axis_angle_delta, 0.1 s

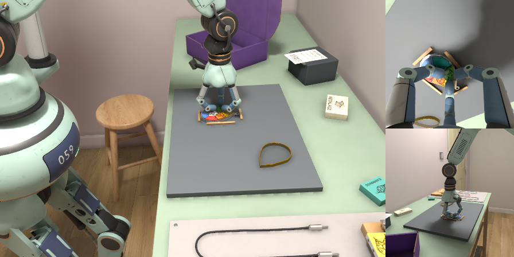R 414 255 30, -1 1 -100, 83 56 0, 19, tips 0 -19 133, 15 9 132, -14 8 132. Base. Camera 559 -568 570, -22 78 -59, 97 23 -6

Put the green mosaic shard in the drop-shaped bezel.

position: 0.0 0.0 -0.2; rotation: -0.83 -0.56 -0.01 0.5; gripper: 0.4; thumb: 0.0 0.4 -0.2; index: -0.4 -0.5 -0.4; middle: 0.3 -0.3 -0.2
